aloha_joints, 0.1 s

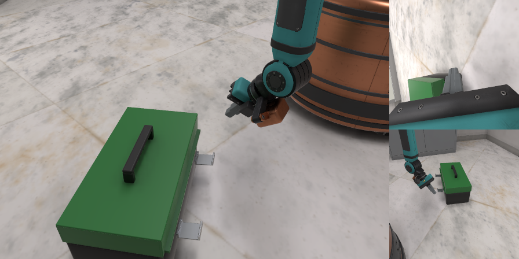R joints 0 60 120 -89 41 57, 635 -141 175, -2 -65 -76, -54 65 -54, 0. Camera 1233 289 672, -58 -55 -61, -69 73 0
[-0.006, 1.048, 2.102, -1.547, 0.708, 0.991, 0.00]

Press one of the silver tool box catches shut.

[-0.106, 1.123, 2.080, -1.812, 0.760, 1.317, 0.00]
